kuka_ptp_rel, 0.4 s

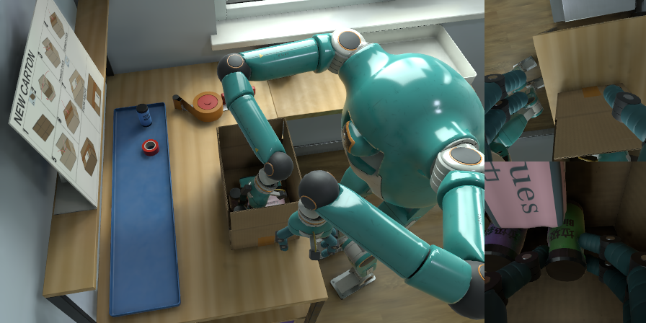R joints 111 39 -88 108 67 -86 24, 501 -27 87, 39 -13 -91, 29 96 -1, 25, tips 0 -21 146, 12 21 147, -12 21 147. L joints 117 76 -69 111 -71 99 36, 449 208 274, 1 1 -100, 88 -47 0, 72, tips 0 46 146, 12 -44 146, -12 -44 147. Torso joints 413. Base. Camera 726 508 1144, -23 -54 -81, -91 42 -2

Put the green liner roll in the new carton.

R: PTP_REL {A1 -0.65, A2 -0.35, A3 -0.42, A4 -0.32, A5 -0.81, A6 0.39, A7 0.19}
R: GRIP(22.4)
L: GRIP(72.6)
